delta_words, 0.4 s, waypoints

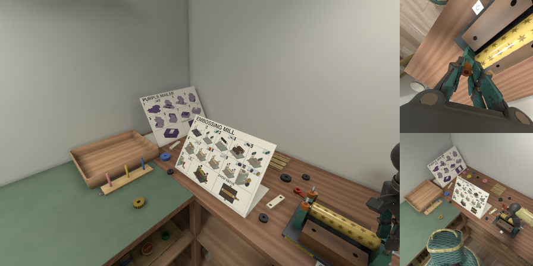R 480 429 252, 18 98 -10, 25 5 97, 19. Base. Camera 598, 0 47 88, 100 0 0

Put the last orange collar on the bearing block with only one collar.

R down 10 tipaway 1 close 9 B500500500
